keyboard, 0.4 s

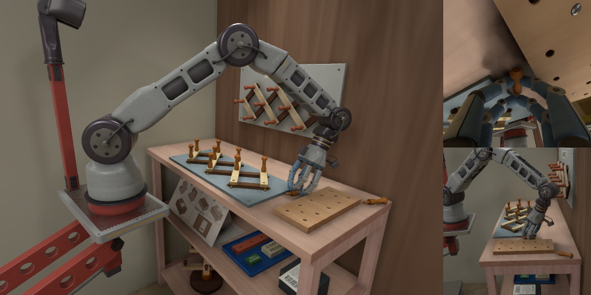R 252 346 747, -42 89 -16, 15 -11 -98, 8, tips 18 -12 146, 18 12 146, -18 6 145, -18 -7 144. Base. Camera 371, 1 28 96, 100 -2 0

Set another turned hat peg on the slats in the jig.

> d3 r24 s13 i1 q5 j1 x8 thumb 0 -1 1 index 0 1 1 middle 0 1 0 ring 0 -1 1
